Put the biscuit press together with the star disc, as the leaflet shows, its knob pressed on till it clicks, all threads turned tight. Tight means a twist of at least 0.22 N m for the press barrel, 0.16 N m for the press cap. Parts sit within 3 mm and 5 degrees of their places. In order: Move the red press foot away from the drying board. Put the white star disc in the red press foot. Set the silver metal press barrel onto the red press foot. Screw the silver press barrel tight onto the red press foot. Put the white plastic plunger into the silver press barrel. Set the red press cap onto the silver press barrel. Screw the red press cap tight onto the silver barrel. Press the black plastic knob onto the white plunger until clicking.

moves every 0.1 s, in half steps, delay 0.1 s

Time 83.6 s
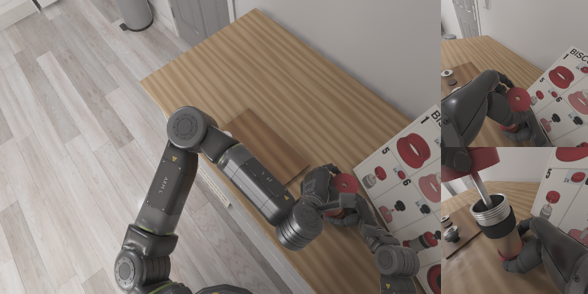C560 R553735325432564536546499589058t516509624i524580626m507585625r490543556l478541551e563718209 L551693324570570513517501402036t516487624i515417625m506455562r490457556l478459551e466652345

L499526498
L499528498
L499526498
L499516498
hold
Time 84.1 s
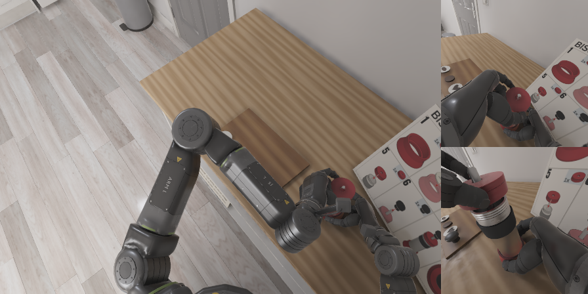C560 R553735325432564536546499589058t516509624i524580626m507585625r490543556l478541551e563718209 L551700324570570513517501401036t515488624i515417625m506455562r490457556l478459551e467656346

hold
L499502498499500498500
L499508498497500499500
L499514498
L499514498500502500500e499504503
L497508499500512500500e484504509
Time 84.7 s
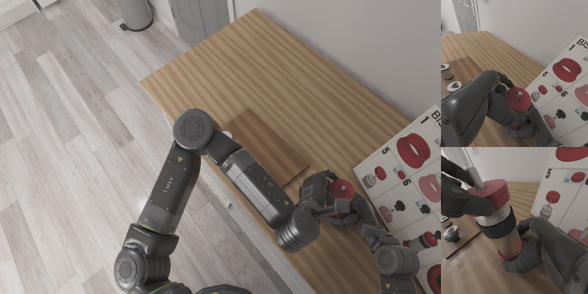C560 R553735325432564536546499589058t516509624i524580626m507585625r490543556l478541551e563718209 L551701324570570512517500401036t515488624i515417625m506455562r490457556l478459551e468657347

L498500501500528500500e459506520
L499500507500550500500
L499500510500568500500
L499502510500580500500e381536541
L501502511500586500500e387532528
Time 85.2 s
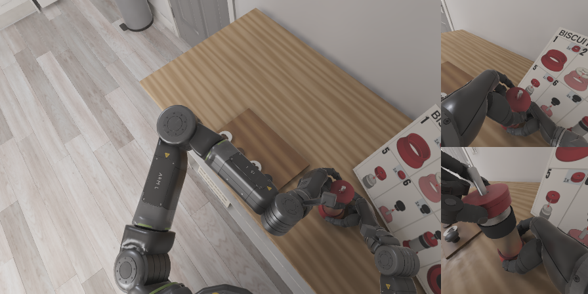C560 R553735325432564536546499589058t515509624i524580626m507585625r490543556l478541551e563718209 L551703325570570489485500401036t516488624i515417625m506455562r490457556l478459551e453661353

L502500508500578500500
L503500505500568500500e447512507
L505500504500560500500t498478497
L505500504499554498500
L505500504499550498500
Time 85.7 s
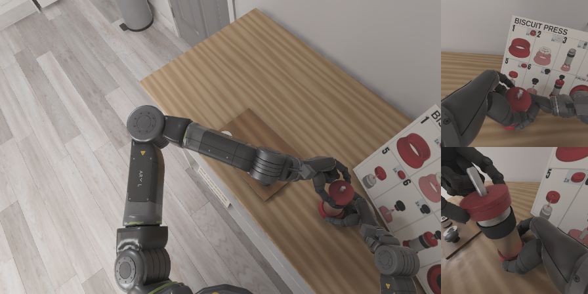C560 R553735325432564536546499589058t515509624i524580626m507584625r490543556l478541551e564718209 L551703325550571450429500430036t517487624i515417625m506455562r490457556l478458551e435665357

L505500504500546500500e514536508
L506500503500548500500e530558509
L508500502500558500500e548576508
L508500502500568500500e571576500
L509502500498576501500
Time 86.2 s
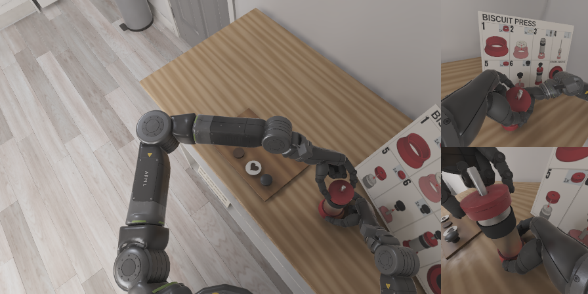C560 R553734325432564536546499589058t516509624i524580626m507584625r490543556l478541551e563718209 L552703326523571433406500467036t516487625i515417625m506455562r490457556l478458551e439676359

L511500499498584501500
L511500496500584500500
L511500494500578500500
L507500492500566500500
L505500493500550500500
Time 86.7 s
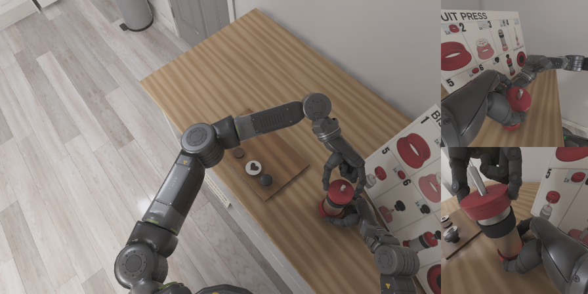C560 R554735325432564536546499589058t516509624i524580626m507584625r490543556l478541551e563718209 L553703326471570435408500540036t516487625i515417625m506455562r490457556l478459551e474684348

L502500495500534500500
hold
hold
hold
Lt499489499i501511500
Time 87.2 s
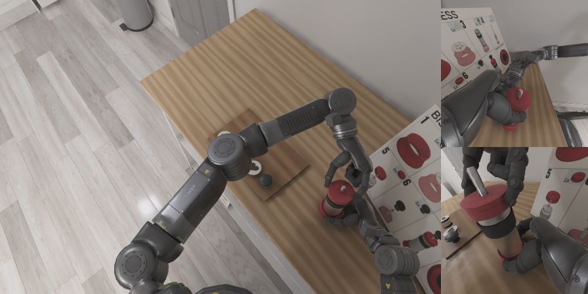C560 R553735325432564536546499589058t516509624i524580626m507584625r490543556l478541551e563718209 L553703326460570441418501557036t516487625i515417625m506455562r490457556l478458551e483682342

L496500497501498502500t500501500i500501500
L496500497501496502500i500499500
L497498499500492500500t500502500i500499500
L497498499502482499500t500502500i500499500e464500526
L495498498502470499500t500503500i500498500
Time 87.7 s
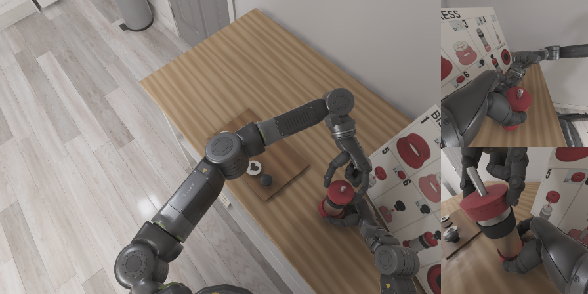C560 R554735325432564536546499589058t516509624i524580626m507584625r490543556l478541551e563718209 L553703326462570440416500554039t516489625i516414625m506455562r490457556l478458551e481683344

L491496500504452500500t499506500i499496500m500501504r500502504l500501502
L489494501504436498500t499504500i500497500m500501506l501502505
L487494501506422499500i500499500m500499507r500502507l500501504e369492549
L487498498506412499500m500500506e370476537
L488496495506418499500m500500505r500501504l500500502e393454520
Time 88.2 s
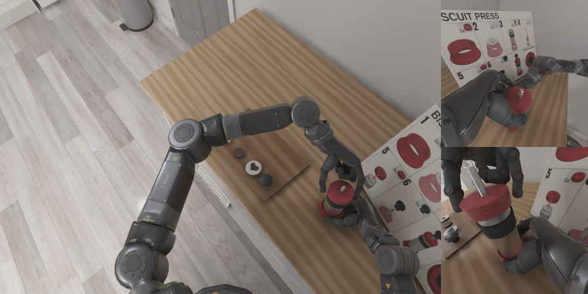C560 R553735325432564536546499589058t515509624i524580626m507584625r490543556l478541551e563718209 L552703327496574432400499505046t516495625i515411625m506456569r490459561l478460555e457683356

L489496492504430500500m500501504r500500502
L492494493504438500500r500500502
L493498492503440501500r500500502l500500502
L495496491503442501500m500500501
L495496491504440503500e498456492
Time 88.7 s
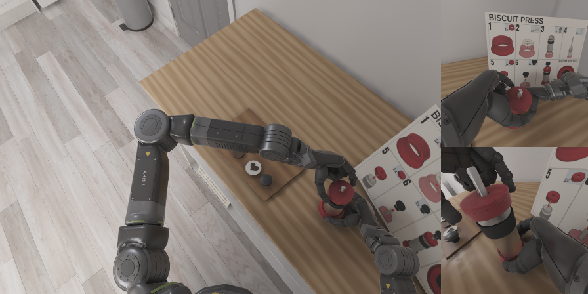C560 R553735325432564536546499589058t515509624i524580626m507584625r490543556l478541551e563718209 L551703326534576445415500447046t516495625i515411625m506456574r490460565l478460558e438672358

L495496491503436505500l501500501
L497494490503426505500
L499496489503418505500l501501501
L498494488505410504500e602452466
L499494487503408505500e621444449
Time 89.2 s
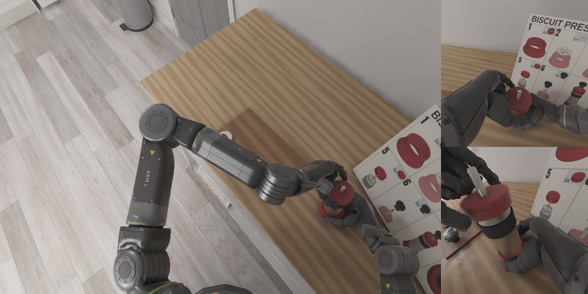C560 R553735325432564536546499589058t515509624i524580626m507584625r490543556l478541551e563718209 L551703325557579476462499408046t516495625i515411625m506456574r490460566l479461560e445663355

L502496487502408508500e628454438
L502496487502418508500e616468436
L500498488501438506500e586484448
L501498493500460504500e555492463
L498500496499478503500
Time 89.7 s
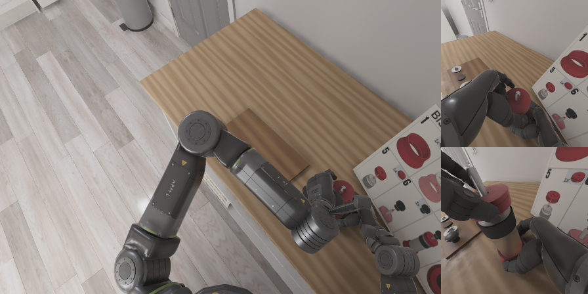C560 R554735325432564536546499589058t515509624i524580626m507584625r490543556l478541551e563718209 L551702324556581517530500404046t516495625i515411625m506456574r490460566l479461560e474652341

hold
hold
hold
Lt500497500i500504500
L499498498498502501500t500496500i500505500
L500498500500504500500i500505500
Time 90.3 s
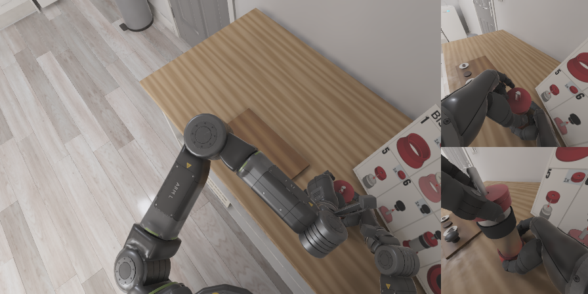C560 R554735325432564536546499589058t515509624i524580626m507584625r490543556l478541551e563718209 L551702324554582519533500406043t516494625i515413625m506456574r490460566l479461560e475652340

L500498500500504500500t500497500i500505500
L499498498500504500500t500497500i500505500
L499498498500504500500t499500500i500501500
L499498498500504500500t500493500i501508500m500500499r500500499l500500499
L497498499500506500500t500485499i501516499m500500497r500500497l500500497
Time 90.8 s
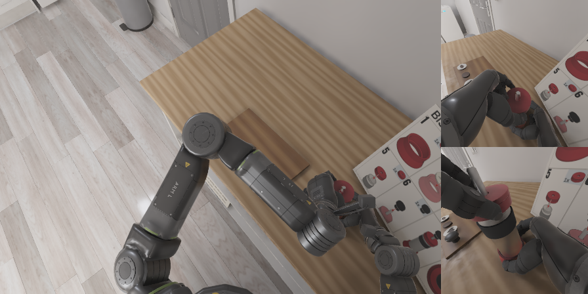C560 R554735325432564536546499589058t515509624i524580626m507584625r490543556l478541551e563718209 L551702324555582517530500405039t516491625i515417625m506456574r490460566l479461560e474652341

L498498501500516500500t501480498i502521497l501500497
L498498501500530500500m500500497r500500497
L497498504500550500500t501479497i502521496m500500497r500500497l501499497
L498498505500566500500i502521497m500500497e413520550
L500498509499580498500m500500497r500500497
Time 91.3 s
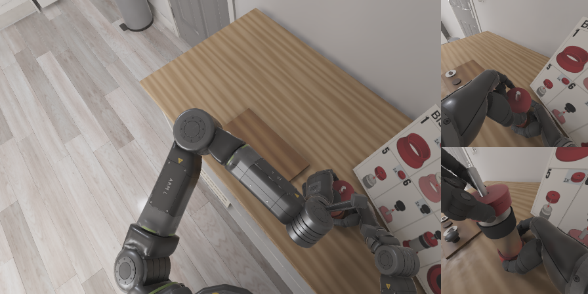C560 R554735325432564536546499589058t515509624i524580626m507584625r490543556l478541551e563718209 L551703325557582505509500400037t515490625i515419625m506456570r490460562l479461556e467654346

L500498509499586498500m500500497r500500497l500500498
L502500508498586501500e402542538
Rt501522498i499489498 L504500507498586501500m500500497r500499498l500500498e424534524
L505498504499580498500e447530516
L505498504499572498500
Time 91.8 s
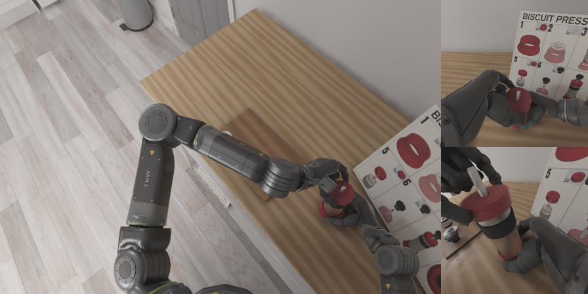C560 R554735325432564536546499589058t515509624i524579625m507584625r490543556l478541551e563718209 L552703325542582462434499425037t516489624i516418625m506456565r491460558l479460553e441664356

L505498504499566498500m500499498r499499499l500499499
L506498503497566499500e516544507
L508498502498564501500e538564507
L509498500498572501500r500499499l500499499
L508498498498580501500
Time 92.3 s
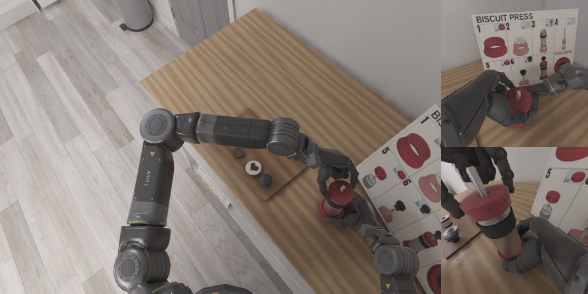C560 R554735325432564536546499589058t516509624i524579625m507584625r490543556l478541551e563718209 L552703326514582444404499474037t516489624i516419625m506455563r490459557l479459552e446676358

L509498495499586498500
L511498494499590498500
L511498494499586498500
L508498493500582500500
L505498493500568500500
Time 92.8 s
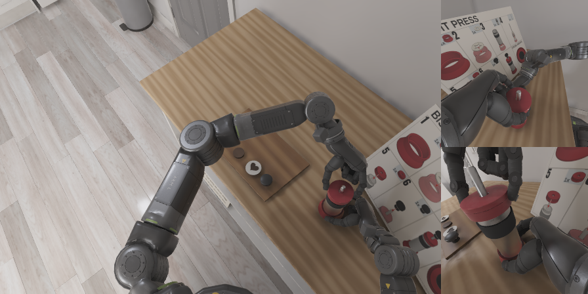C560 R554735325432564536546499589058t516509624i524579625m507584625r490543556l478541551e563718209 L553703326477581447408500540037t516489624i516419625m506455563r490458556l478458551e468681351

L502498492500550500500
L500498496502526499500
L496498497503510501500
hold
L497498499
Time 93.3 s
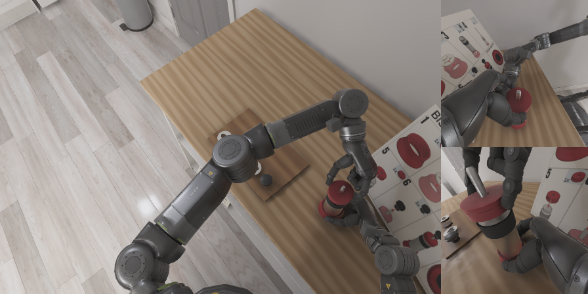C560 R553735325432564536546499589058t516509624i524579625m507584625r490543556l478541551e563718209 L553703326459581459429500571037t516489624i515418625m506455563r490458556l478458551e487679339

L499498498
L499498498500500500500
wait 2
Rt499522497m500489498
Lt501482498i501520497r500499499
Lt500492499i500509499r500499500
L496498497500498500500t500501500i500499500r500501500
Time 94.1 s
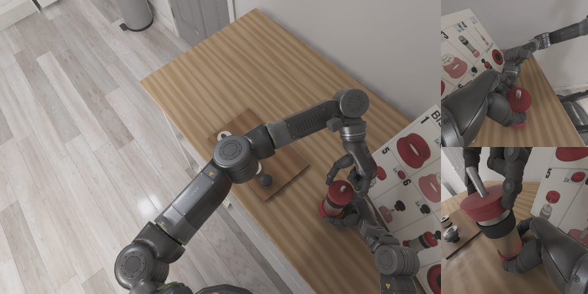C560 R554735325432564536546499589058t516509624i524579625m507584625r490543556l478541551e563718209 L553703326459581459429500571037t516489624i515418625m506455563r490458556l478458551e487679339

L497498499500496500500t500501500r500501500
L497498499500494500500t500502500i500499500
L497498499500488500500t500502500i500499500e477498517
L496498500500476500500t500504500i500497500
L494498501502456499500i500496500m500501505r500501502l500501503
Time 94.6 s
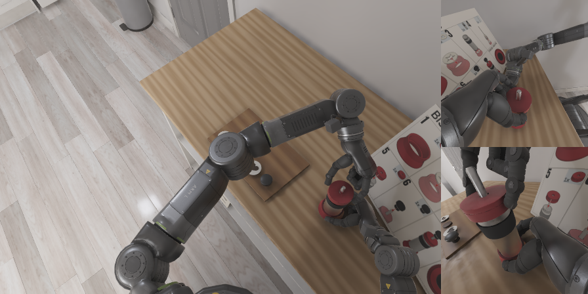C560 R554735325432564536546499589058t516509624i524579625m507584625r490543556l478541551e563718209 L553703326462581456425500566041t516492624i515416625m506455563r490458556l478458551e484679341

L492498502502436499500m500502507r500501506
L488496502500422500500t499501500m500502508r500501505l501502506
L487496501500416500500t499500500m500500506l500501503e377494550
L488496500500412500500m500499504r500499504e382478535
L489496497502412499500l500500502e400464521
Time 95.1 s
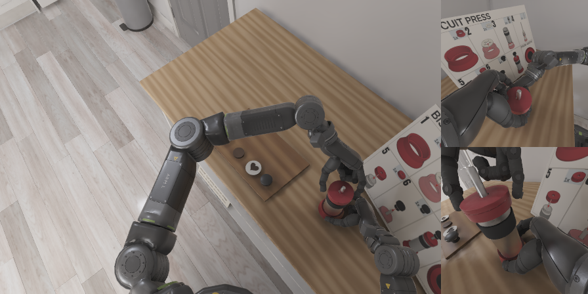C560 R553735325432564536546499589058t516509624i524579625m507584625r490543556l478541551e564718209 L552703326493582443401499510045t515495624i515412625m506457572r490460561l478460556e458680355

L490496494502418499500e421454509
L492498493500426500500m500500501r500500502e448454501
L493498492499430498500l500500502
L493498492500430500500r500501501e489458492
L492498490500430500500e510462490
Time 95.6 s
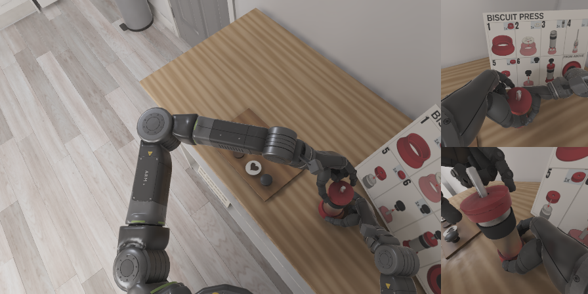C560 R553735325432564536546499589058t516509624i524579625m507584625r490543556l478541551e563717209 L552703326531582452416499445045t515495624i515412625m506456574r490459566l478461559e440670358

L495496491500424500500l501500501e533462486
L497496490500416500500e558462482
L499496489500412500500e583458472
L499498489501410502500e605456458
L500496488503412501500
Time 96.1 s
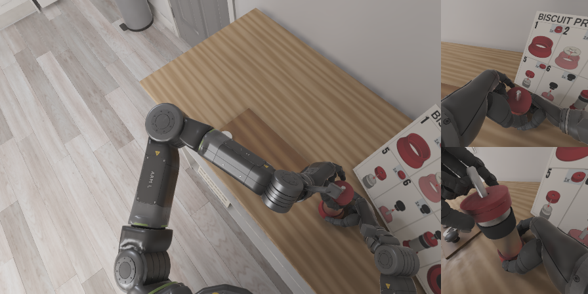C560 R553735325432564535546499589058t516509624i524579625m507584625r490543556l478541551e564718209 L551703325555582483472499404045t515495624i515412625m506456574r490460566l479461560e450660354

L500498488501418502500
L500498488501430502500
L500498491501448502500
L499498494501470502500e541492471
L498500496499486503500
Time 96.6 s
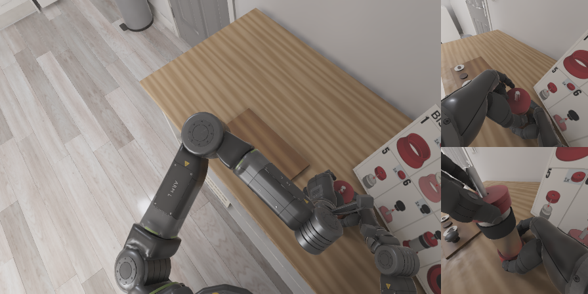C560 R554735325432564536546499589058t516509624i524579625m507584625r490543556l478541551e563718209 L551703324555582518531500405045t515495624i515412625m506456574r490460566l479461560e475653341

hold
L499500498
hold
Lt500497500i500503500
L499498498500502500500t500495500i500505500
Li500505500
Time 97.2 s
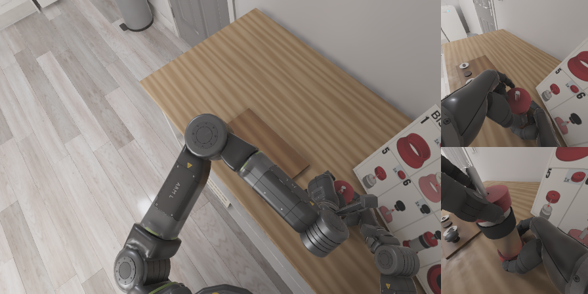C560 R554735325432564536546499589058t516509624i524579625m507584625r490543556l478541551e563718209 L551703324554582519533500406043t515493624i515413625m506456574r490460566l479461560e476653340

L499498498500504500500t500496500i500505500
Lt500501500i500505500
L497498499500504500500t500497500
Lt501488499i501511499m500500497r500500498l500500498
L499496498502504499500t501480498i502518498r500500497
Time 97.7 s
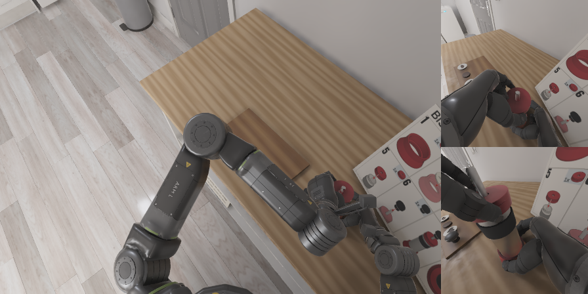C560 R553735325432564536546499589058t516509624i524579625m507584625r490543556l478541551e563718209 L551703324554582517530500405038t515491624i515418625m506456574r490460566l479461559e474653341

L499496498502508499500t501479498i502519498m500500497l501500497
L498496501500518500500t501478497i502521497m500500497r500500497
L497496504500530500500t501478497m500500497r500500497l501500498
L498496505500550500500m500500497l500500498
L499496507500570500500m500500497r500500497l500500498e409518550
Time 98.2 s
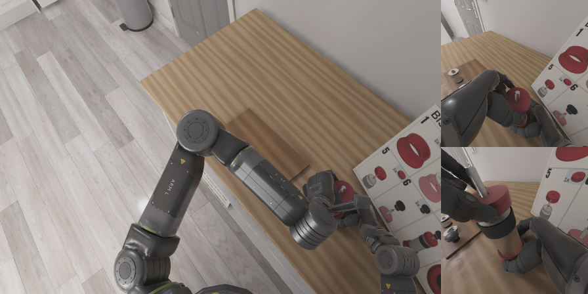C560 R554735325432564536546499589058t516509624i524579625m507584625r490543556l478541551e563718209 L551703325556582508514500401036t515489624i515419625m506456569r491460561l479460556e470654344

Rt501522498 L499498510500582500500
L500498509500586500500m500500497r500500497l500500498
L502498508500588500500e406542536
L504498507499586498500m500500497r499499498l500499498e424534524
L504498507499580498500
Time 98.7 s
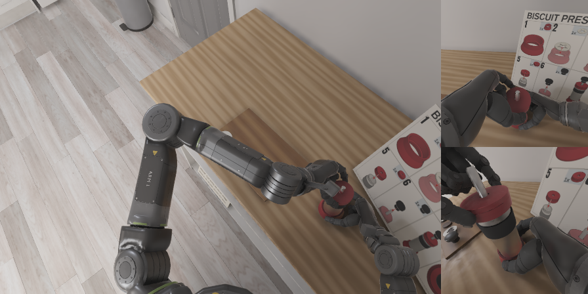C560 R554735325432564536546499589058t516509624i524579625m507584625r490543556l478541551e564718209 L552703325544583466439500421036t515489624i516419625m506456565r491460558l479460553e443663356

L505498504499572498500
L506498503500568500500i501522496m500499499r500499499l500499499
L508496502500568500500e517540506
L508496502500570500500e538564507
L510498501498574501500i502521497r500498499
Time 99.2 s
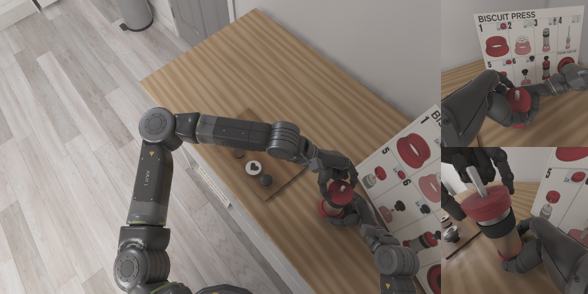C560 R553735325432564536546499589058t517509624i524579625m507584625r490543556l478541551e563718209 L552703326519583448406500465037t515489624i515419625m506455563r490459557l478459552e442669357

L509498500497582499500
Rt498523498i499490499 L509498495497588499500
L510498492498590501500
L510498492498586501500
L509498491500580500500
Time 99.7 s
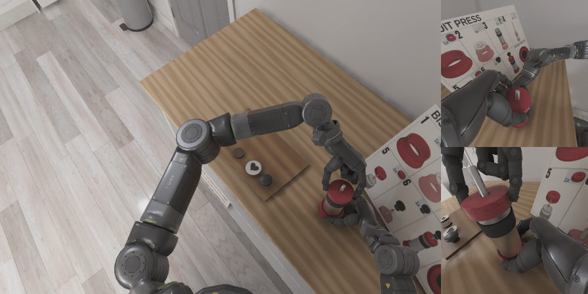C560 R554735325432564536546500589057t517509625i524580625m507584625r490543556l478541551e564718209 L553703326476583449409499542037t516489624i515419625m506455563r490457556l478459551e469680351

L504498491500564500500
L502496492501544502500
L500496496501524502500
Lt499479497
hold
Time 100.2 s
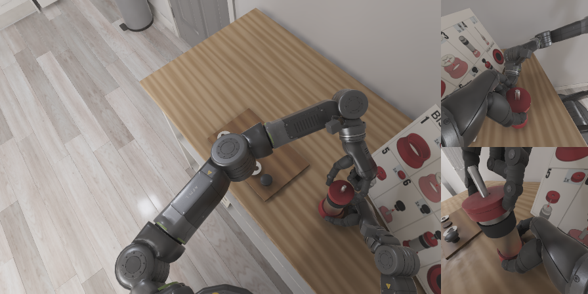C560 R554735325432564536546499589057t517509625i524580625m507584625r490543556l478541551e564718209 L554703326460582460429500571037t516489624i515419625m506455563r490457556l478459551e486679340

hold
Rt497522497
hold
hold
L498496496
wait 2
Lt501483498i502517498
L497496499500498500500t500493500i500507500
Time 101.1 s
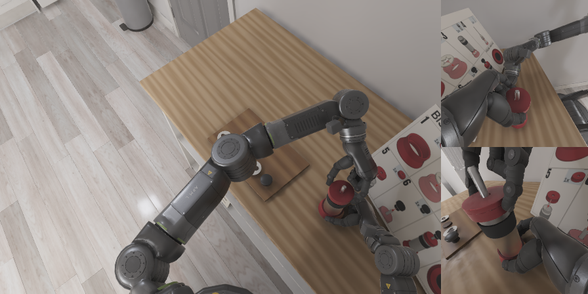C560 R554735325432564536546500589057t516509625i524580625m507584625r490543556l478541551e564718209 L553703325460582460429499571037t514489624i515419625m506455563r490457556l478459551e486679340

L497496499500496500500t500501500i500499500
L497496499500492500500t500501500i500499500
L497498499500484500500t500502500i500499500
L496498500500472500500t500502500i500499500e453504535
L494498501500450500500t500504500i500496500m500500501r500501501l500500501
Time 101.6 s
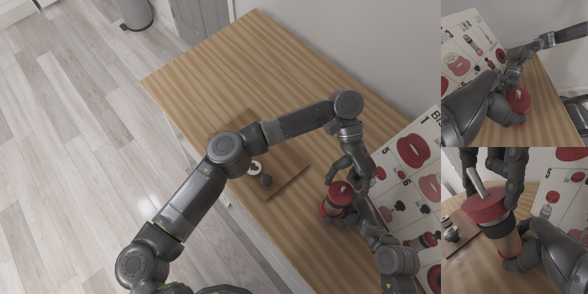C560 R554735325432564535546500589058t515509625i524580625m507584625r490543556l478541551e564718209 L553703325463582457423499564041t514492624i515416626m506455563r490457556l478459551e483679343

L490498503500432500500i500496500m500501505r500502504
L488498502499420498500t501502500m500502507l501502505e379502558
L488496500499414498500m500502508r500501507l500501503
L489496497499410498500m500500506r500501505l501503504
L489498497500412500500m500499504r500501504l501502503e407462517
